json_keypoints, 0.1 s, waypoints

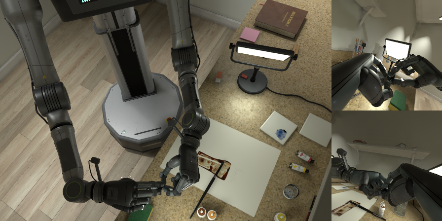R 798 29 1061, 6 83 -56, 42 48 77, 2, tips 18 45 147, 28 71 149, 7 59 147, -12 51 67, -26 49 60. L 805 47 1041, 37 -80 -47, -91 -21 -35, 4, tips 21 -39 128, 23 -69 129, 8 -53 75, -12 -51 66, -26 -50 60. Camera 1012 84 1936, -48 4 -88, 23 97 -9
{"right": {"points": [791.0, -70.8, 1127.4, 793.3, 23.5, 1052.4, 802.5, 34.0, 1069.1], "thumb": [17.9, 45.3, 146.9], "index": [28.4, 70.7, 149.0], "middle": [6.6, 59.1, 146.7], "ring": [-11.9, 51.0, 66.7], "little": [-26.0, 49.4, 60.4]}, "left": {"points": [761.1, 143.5, 1097.2, 794.2, 44.6, 1036.7, 816.5, 49.8, 1045.4], "thumb": [20.8, -38.9, 127.9], "index": [22.9, -69.2, 129.4], "middle": [7.9, -53.2, 74.9], "ring": [-12.1, -51.2, 66.5], "little": [-26.3, -49.8, 60.4]}}

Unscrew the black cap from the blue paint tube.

{"right": {"points": [790.0, -70.9, 1126.7, 788.4, 22.4, 1049.9, 804.8, 35.0, 1070.4], "thumb": [17.9, 41.3, 146.8], "index": [28.4, 74.7, 149.0], "middle": [6.6, 64.6, 147.4], "ring": [-12.2, 50.5, 66.9], "little": [-25.3, 49.0, 60.6]}, "left": {"points": [761.5, 143.8, 1097.2, 796.2, 45.5, 1036.8, 814.4, 49.7, 1043.8], "thumb": [21.8, -45.6, 124.5], "index": [23.0, -62.2, 126.2], "middle": [7.9, -51.9, 76.5], "ring": [-12.5, -50.8, 67.1], "little": [-25.4, -48.9, 61.0]}}
